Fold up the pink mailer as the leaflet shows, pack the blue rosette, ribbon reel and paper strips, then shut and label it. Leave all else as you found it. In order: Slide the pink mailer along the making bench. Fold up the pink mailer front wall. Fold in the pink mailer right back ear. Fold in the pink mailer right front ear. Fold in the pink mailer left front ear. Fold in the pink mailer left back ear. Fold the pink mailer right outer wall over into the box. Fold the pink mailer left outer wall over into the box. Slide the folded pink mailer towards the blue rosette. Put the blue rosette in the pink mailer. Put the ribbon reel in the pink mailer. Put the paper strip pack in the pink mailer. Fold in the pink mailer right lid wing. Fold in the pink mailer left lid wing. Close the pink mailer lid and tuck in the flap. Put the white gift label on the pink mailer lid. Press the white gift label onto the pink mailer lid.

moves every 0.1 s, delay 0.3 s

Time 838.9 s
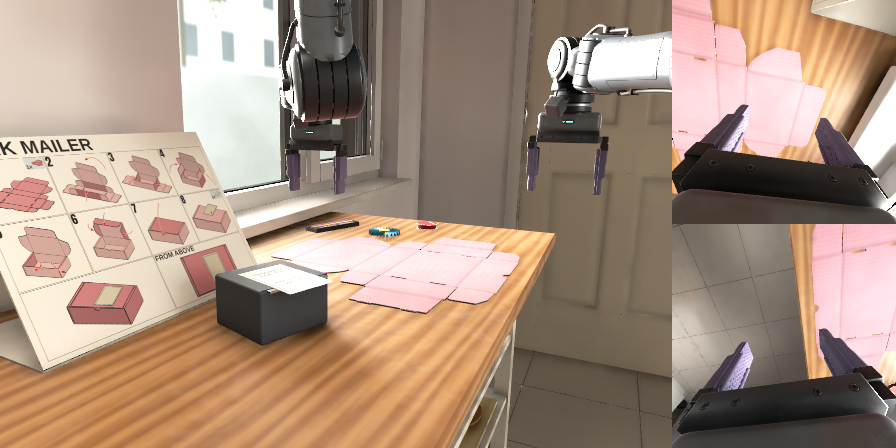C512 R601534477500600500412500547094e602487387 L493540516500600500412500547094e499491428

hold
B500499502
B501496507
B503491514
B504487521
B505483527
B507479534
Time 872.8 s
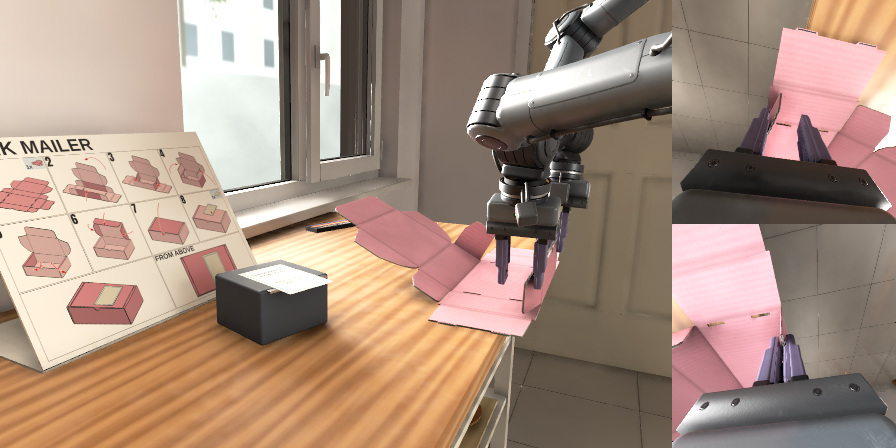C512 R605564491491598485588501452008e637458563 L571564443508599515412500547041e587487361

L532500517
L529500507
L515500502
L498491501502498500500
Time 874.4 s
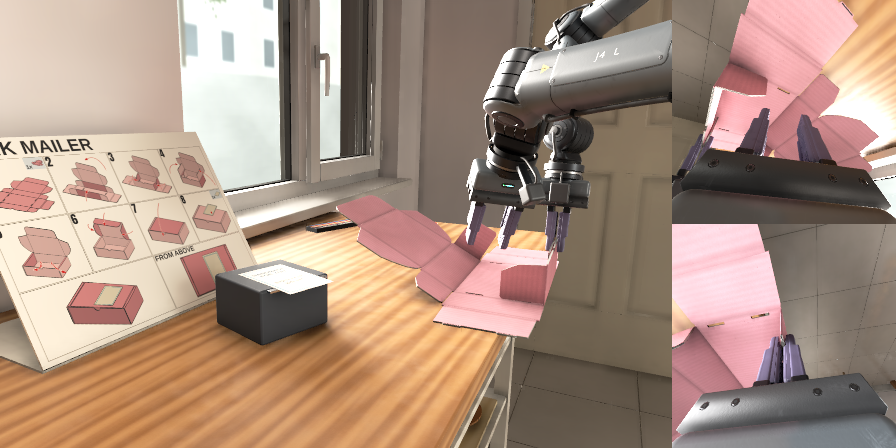C512 R606564491491598485588501453008e637458563 L561551455491591540401489504041e592485354

L485507497499491484500
L487508496499492484500
L486507497499492484500
L486507497499492484500e474496515
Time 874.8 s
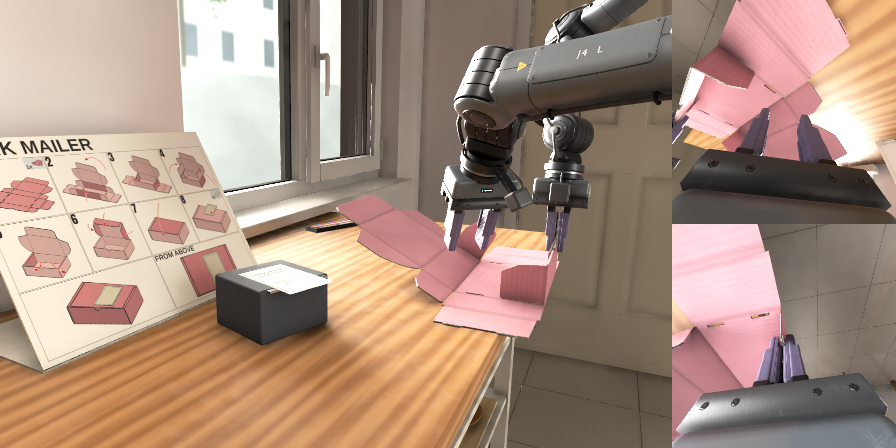C512 R606564491491598485588501453008e637458563 L553552453498591542401505485041e589485356

L486506497499492484500e470491512
L485506496499491484500e471490512
L485507497499491484500e473490514
L486507498499492484500e473490517
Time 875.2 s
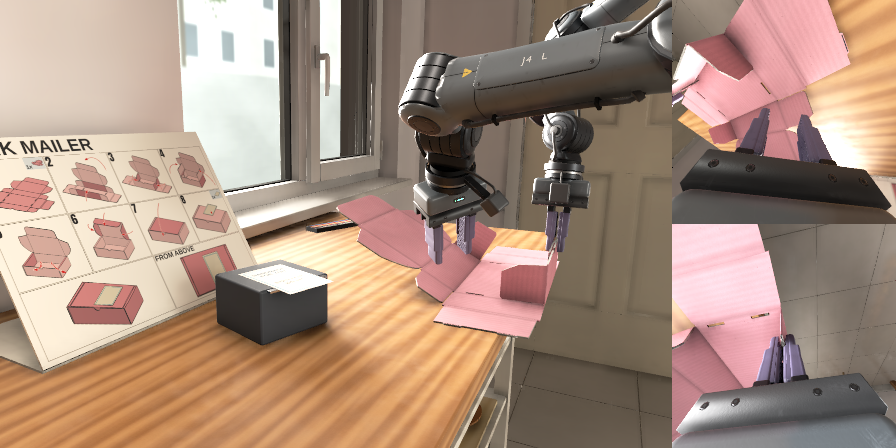C512 R606564491491598485588501453008e637458563 L547555452515589542408529472041e580486364

L486506498499492484500e474489519
L490510501499493485500e476490522
L496518507499494487500e480491526
L500521511499495492500e486495526
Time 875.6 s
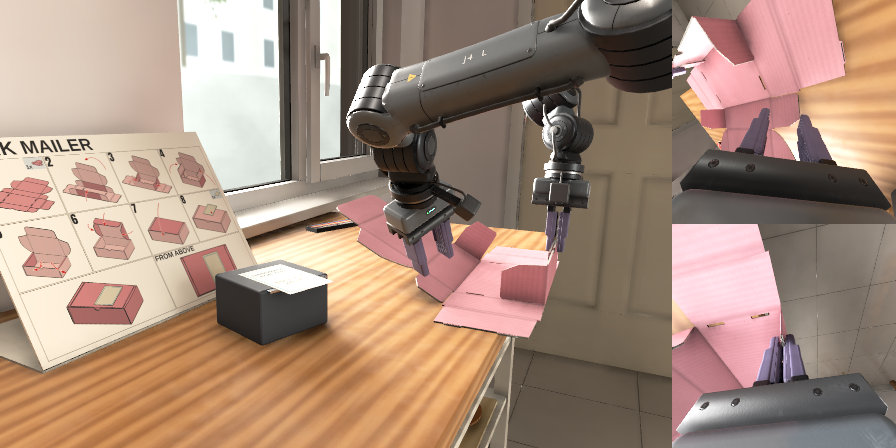C512 R606564491491598485588501453008e637458563 L541558450531584544423549460041e568481370

L501518513500497497500e492500522
L503512513
L505505511
L509497507
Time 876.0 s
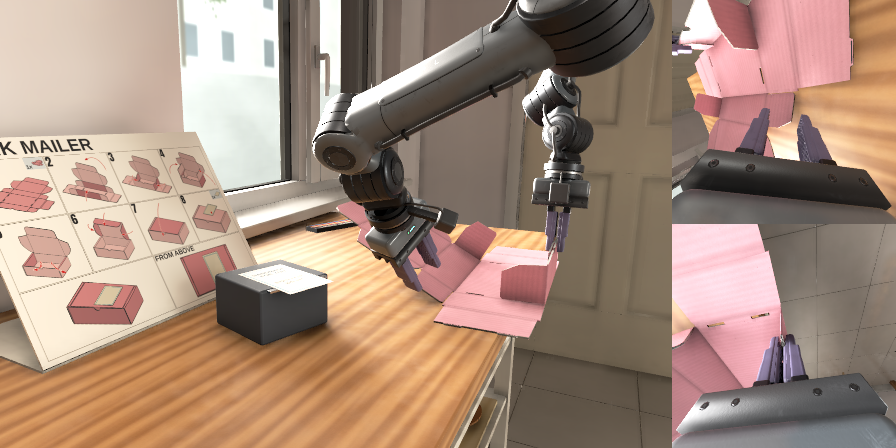C512 R606564491491599485588501453008e637458563 L538565453542578547437562453041e559478381

L514489505
L519483505
L523480509
L523482515e504501489
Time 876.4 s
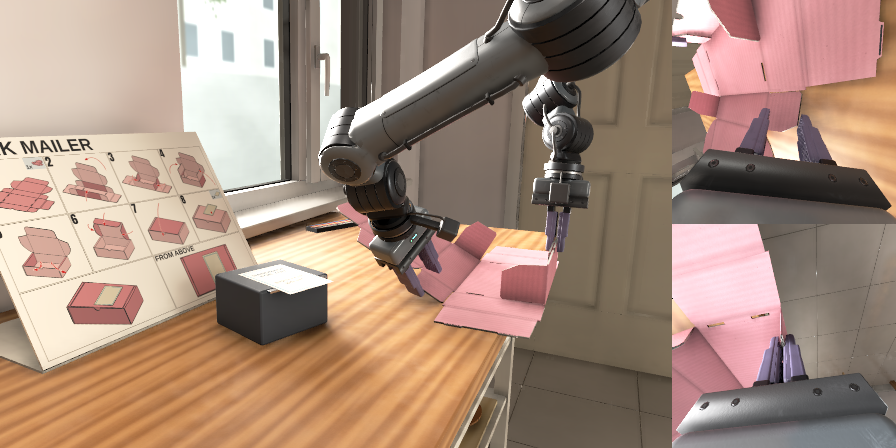C512 R606564491491598485588501453008e637458563 L540567458542577547438563453041e560479384

L521486522e500500498
L519493527
L518502532
L511513532
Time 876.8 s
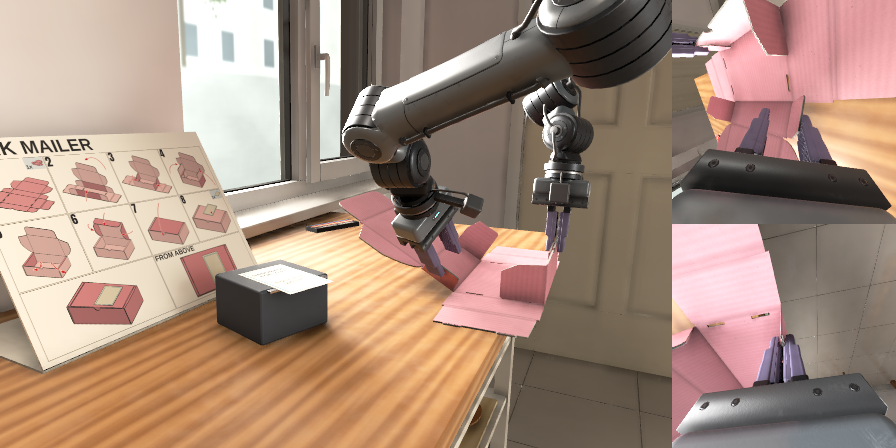C512 R606564491491599485588501453008e637458563 L549560462542578547438562452041e564480377

L503522529
L499521519
L499510508
hold
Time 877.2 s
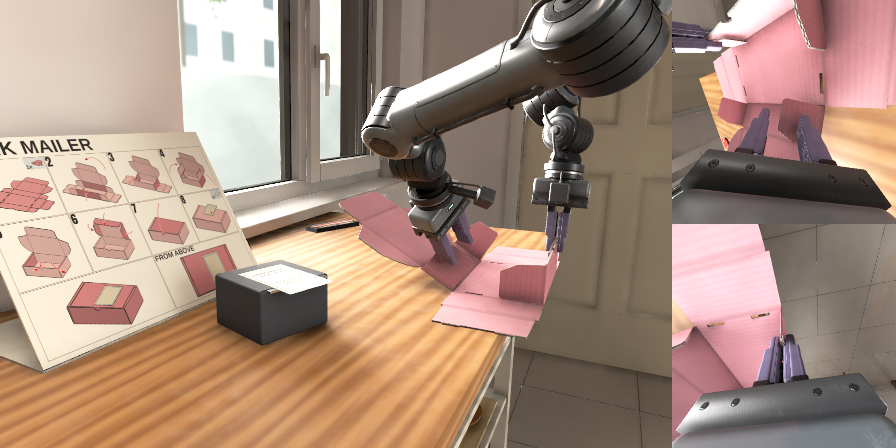C512 R606564491491599485588501453008e637458563 L556560475542577547438563453041e565483384

hold
L504483496499504501540
L506467493499509503540
L501471493498513505540e483486495
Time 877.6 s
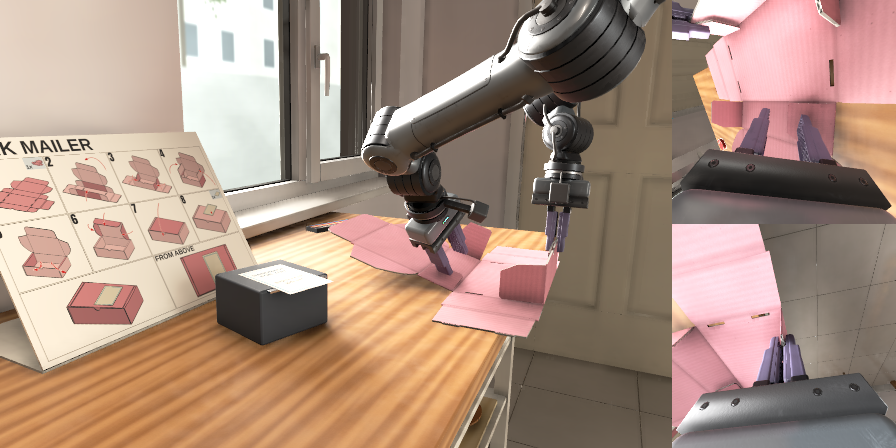C512 R606564491491599485588501453008e637458563 L556566480542577547438563453041e564483391

L496483495498516505540e474479506
L493488496498518505532e472476512
L493489495498518506500e474475514
L493489495497518506500e476474515
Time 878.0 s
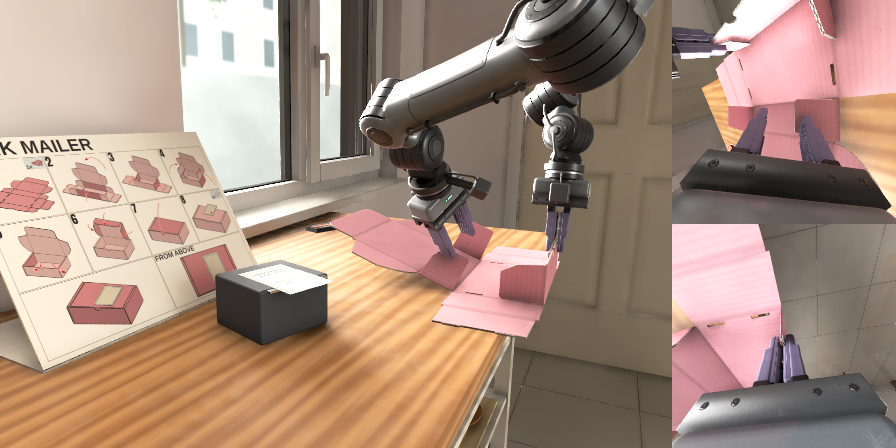C512 R606564491491599485588501453008e637458563 L557556478544580541430559459053e561480388

L493490495497518506500e478474517
L493492495498518506500e480474517
L494495495498518506500e483475517
L494499495498518506500e486477519
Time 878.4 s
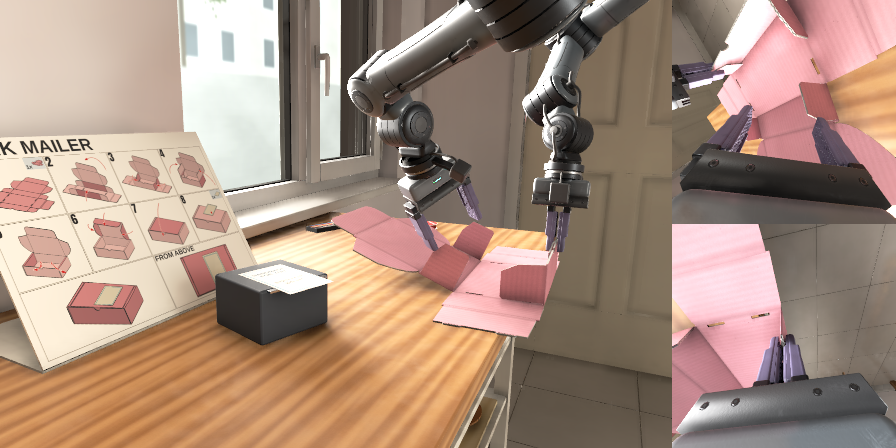C512 R606564491491599485588501453008e637458563 L554551476546585526417551479085e549469394

L495502494497518506500e489479520
L495504494497517506500e491479520
L495506494498517506500e493481520
L495506494498518507500e496485518
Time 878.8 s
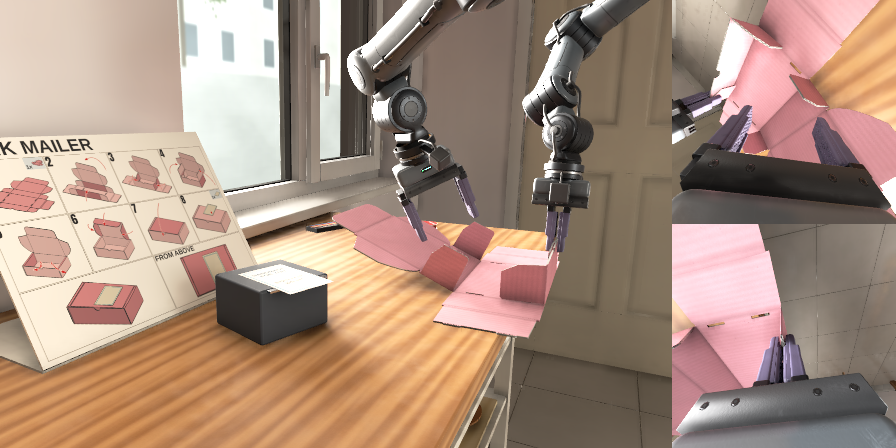C512 R606564491491599485588501453008e637458563 L552549473542590511409542502085e541458402

L496507493497518507500e497486519
L497510494498517506500e499490519
L497514494498516506500
L501522494498511504500
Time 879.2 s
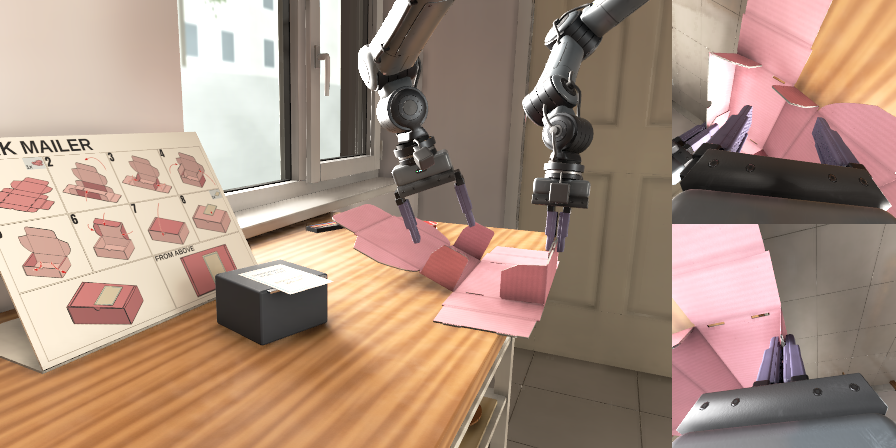C512 R606564491491599485588501453008e637458563 L549551471534594497409534525085e538450410

L506525495
L511511494501501503500
L514494493503500506500
L517488491504500506500
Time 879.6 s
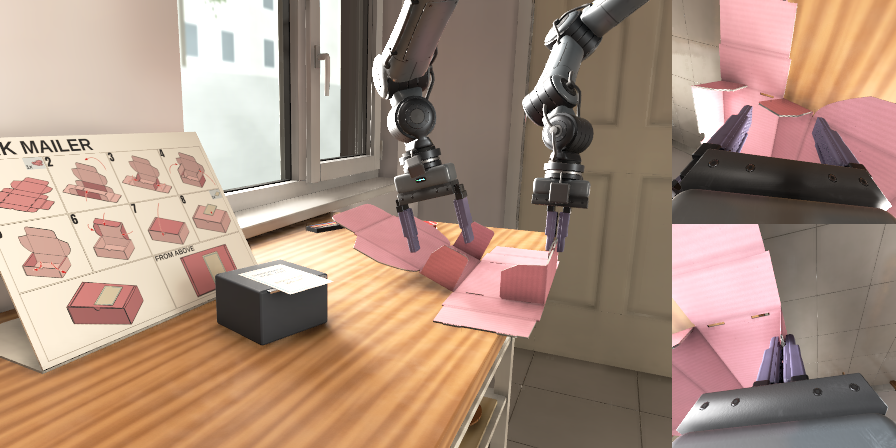C512 R606564491491599485588501453008e637458563 L548558468525596487415528544085e540449417

L519490490504500506500
L521494489503500505500
L523497488502500504500
L524502487502500504500
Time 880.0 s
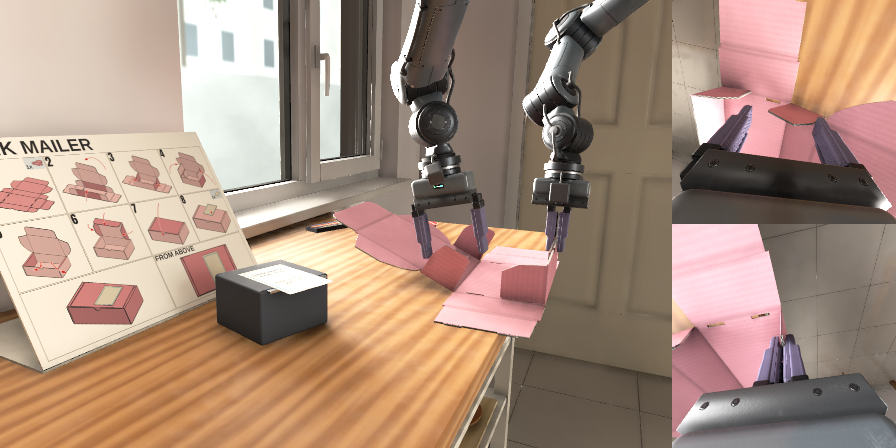C512 R606564491491598485588501453008e637458563 L554558465518598490413521546085e538450410

L524507487502500503500
L522512488501500503500
L520515489501500503500
L513515492501500502500
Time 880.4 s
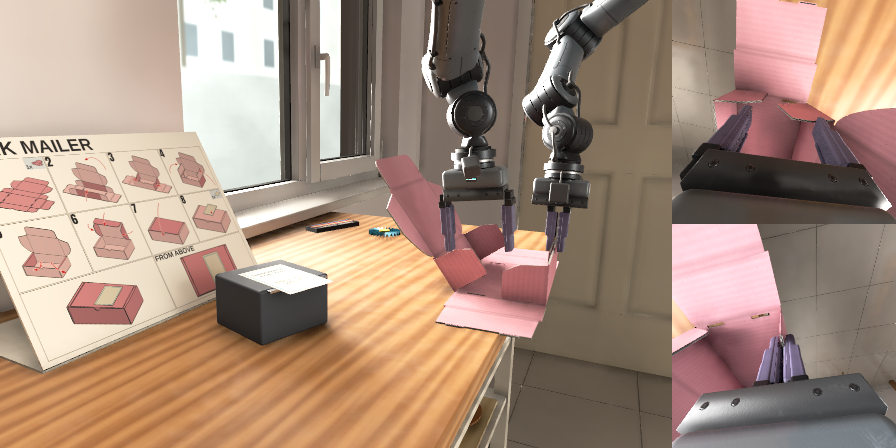C512 R606564491491598485588501453008e637458563 L563556460509599495412510546086e537450403

L505514495501500502500
hold
hold
hold
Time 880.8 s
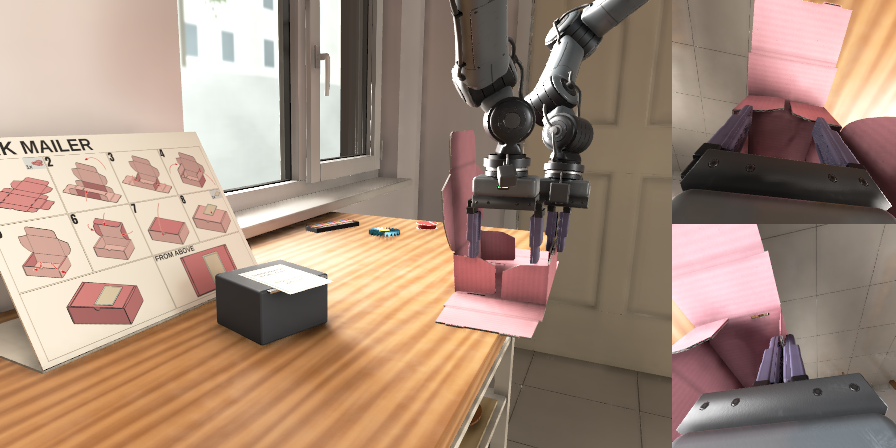C512 R606564491491598485588501453008e637458563 L571559457502600499412502547084e539454400

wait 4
R500500500500500499532
hold
hold
hold
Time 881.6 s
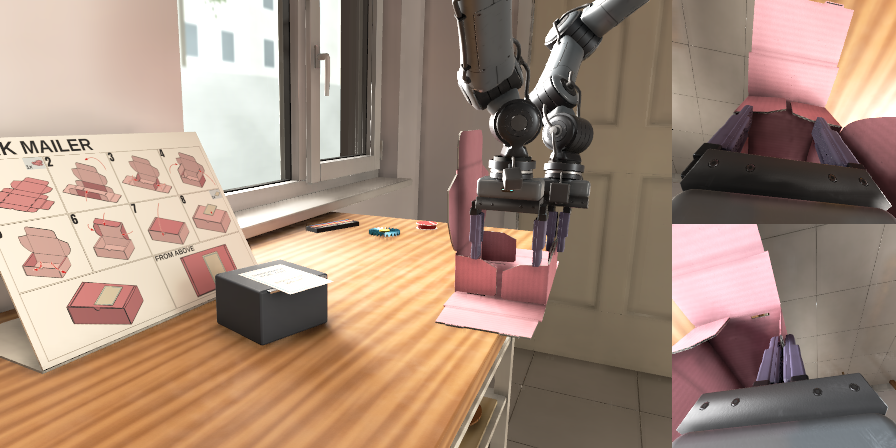C512 R606564491491598485588501453008e637458563 L571559456500600500412500547084e539454399

L498509499
hold
R503491500499501500500
R510475501497504501500
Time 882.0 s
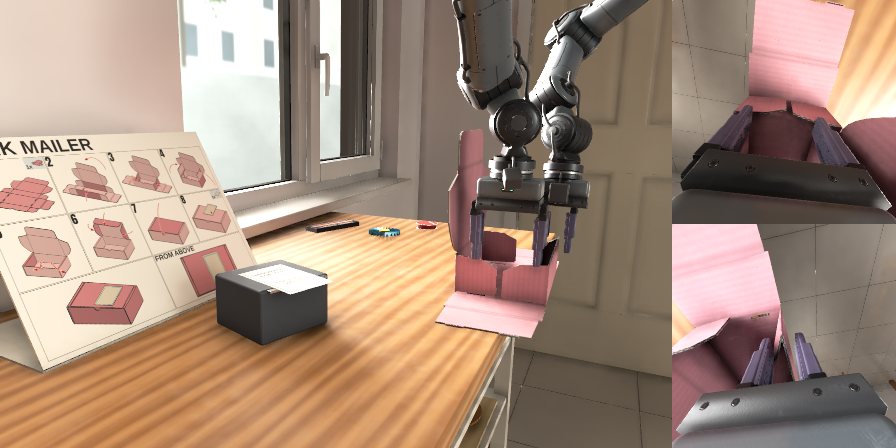C512 R606564491492599485588500453039e637458563 L572559456501600500412501547085e539454399

R513472505494509501500
R512484510492513501500
R511496513491515501500
R510500514490515501500
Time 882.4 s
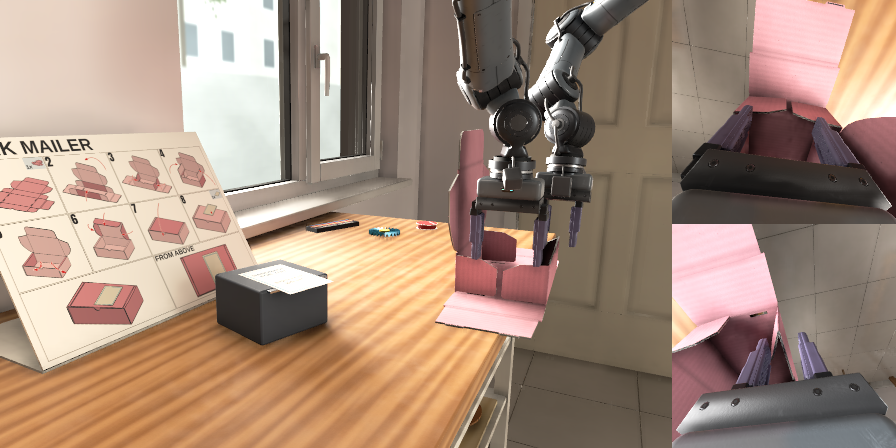C512 R608559491491598483587499451040e639456566 L572559456501600500412501547085e539454399

R509501515489515502500e539492515
R508502515490516502500e538492512
R509502515490516502500
R509502515490515502500
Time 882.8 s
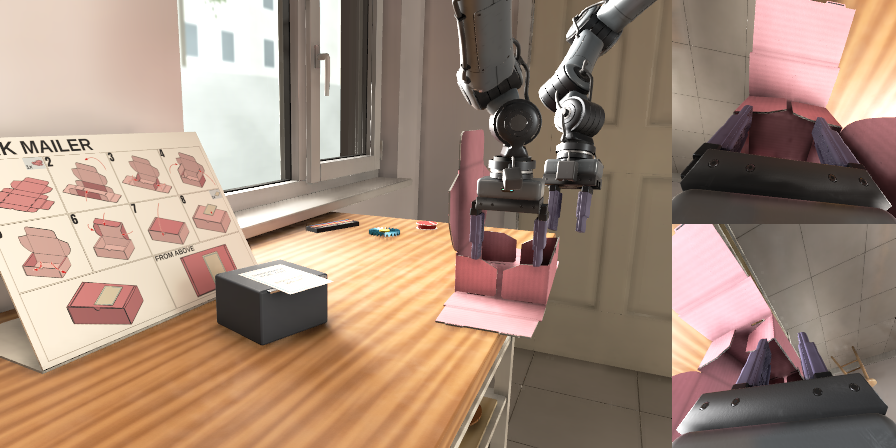C512 R613555496485595473575493434040e656453575 L572559456501600500412501547085e539454399

R509502516490515501500
R508501515490516501500
R507501515490516502500
R508501515490515502500
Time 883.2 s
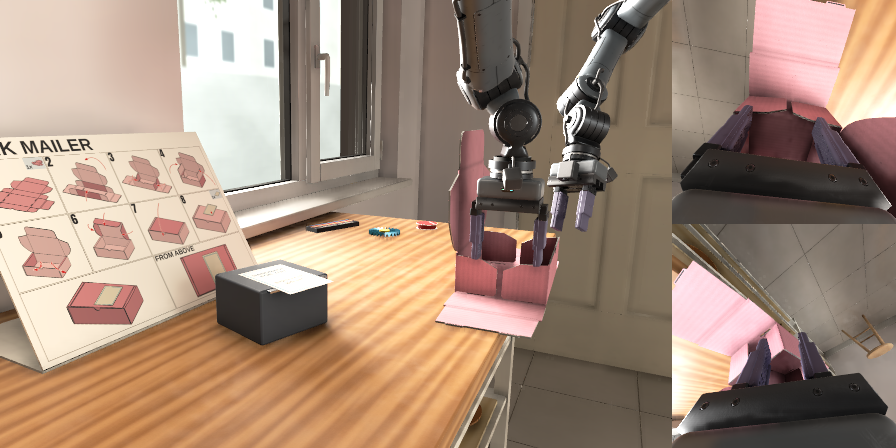C512 R617556502475589463557483420040e672450579 L572559456501600500412501547085e539454399

R508502516490515502500
R508502516490516502500
R509503516490516501500
R509504516490515501500
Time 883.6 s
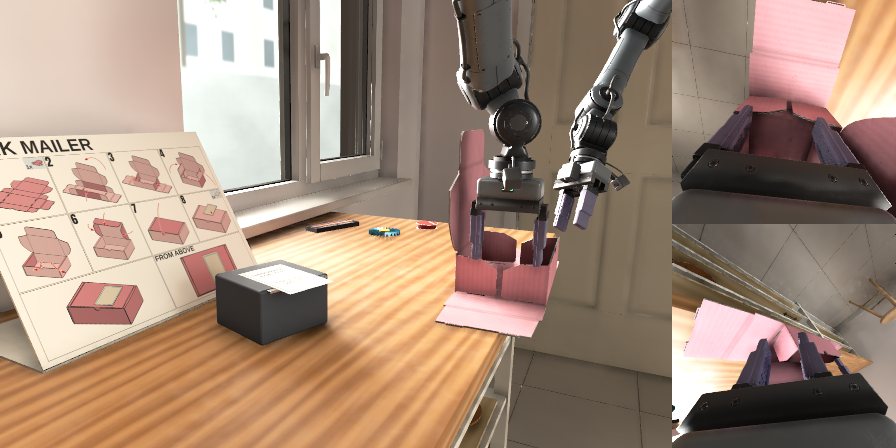C512 R620556509463583457538471412040e685448579 L572559456501600500412501547085e539454399

R508506516490515502500
R508509516491516502500
R509512516491516502500
R510515516490515502500
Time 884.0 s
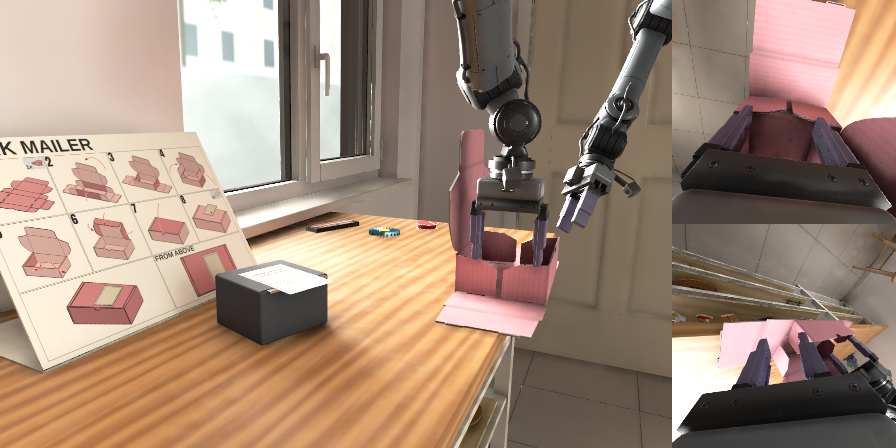C512 R624558516451575455517458411040e694446579 L572559456501600500412501547085e539454399

R510517516490515501500e502512494
R509518516490516501500
R509518516490516502500
R510519517490515502500
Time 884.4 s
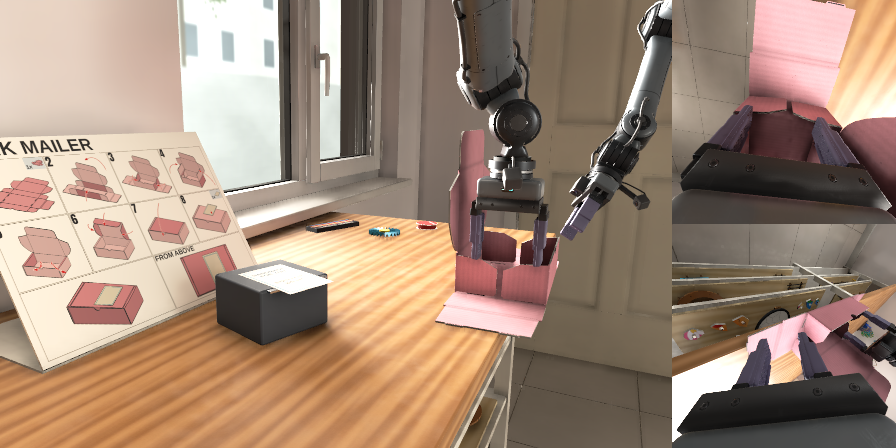C512 R628563523439567458498445416040e698449576 L572559456501600500412501547085e539454399

R510519517491515501500
R510519517491516501500
R508514513493512501500
R504506506497506501500
